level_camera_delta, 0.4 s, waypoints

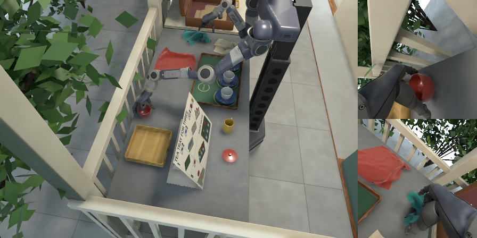R 200 1119 1579, 0 100 0, -99 0 16, 62, tips 15 -6 124, 15 99 125, 6 44 74, -10 40 66, -21 39 60. L -212 1230 923, 15 90 -40, 94 0 35, 96, tips 15 12 123, 24 -106 124, 7 -106 125, -10 -40 66, -22 -39 60. Base. Camera 1270, 0 82 57, 100 0 0

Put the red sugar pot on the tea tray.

R499500500500500500499i500499500m500500499r500500498l499500499 L499501500501500501485t500496501i500509501m500519500r500499498l500500500 B500499500
